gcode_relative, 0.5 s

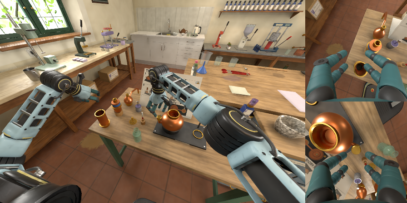R 522 107 174, 0 0 -100, -80 60 0, 41, tips 18 -28 131, 19 28 131, -19 29 131, -19 -29 131. L 477 482 219, 55 15 -82, 26 -97 0, 40, tips 19 28 131, 19 -28 131, -19 -28 131, -19 28 131. Base. Head 16 41. Camera 135 26 588, 72 21 -66, 27 -96 0

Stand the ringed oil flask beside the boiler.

T1 G91 G1 X-0.2 Y-0.1 Z49.8 A0.0 B0.0 C0.0 S41.4
T2 G91 G1 X0.0 Y0.0 Z0.0 A0.0 B0.0 C0.0 S39.8
